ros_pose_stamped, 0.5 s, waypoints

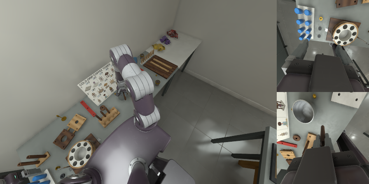R 382 -291 212, 0 1 -100, -84 -55 -1, 17. L 323 433 303, 0 0 -100, 0 -100 0, 94. Base. Head -48 58. Camera -11 -50 962, 36 -39 -85, -74 -67 0
right_pose: {position: {x: 0.3824, y: -0.2914, z: 0.2122}, orientation: {x: -0.879, y: 0.477, z: 0.003, w: 0.007}}
right_gripper: {position: 0.0168}
left_pose: {position: {x: 0.3225, y: 0.4330, z: 0.3029}, orientation: {x: 1.000, y: 0.000, z: -0.001, w: 0.001}}
left_gripper: {position: 0.0940}
base: {forward: 0.0000, left: 0.0000, turn_left: 0.000}
head: {pan: -0.832, tilt: 1.012}

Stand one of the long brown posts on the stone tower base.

right_pose: {position: {x: 0.3142, y: -0.4829, z: 0.2394}, orientation: {x: -0.879, y: 0.477, z: 0.004, w: 0.001}}
right_gripper: {position: 0.0000}
left_pose: {position: {x: 0.3226, y: 0.4324, z: 0.3031}, orientation: {x: 1.000, y: 0.000, z: -0.001, w: 0.000}}
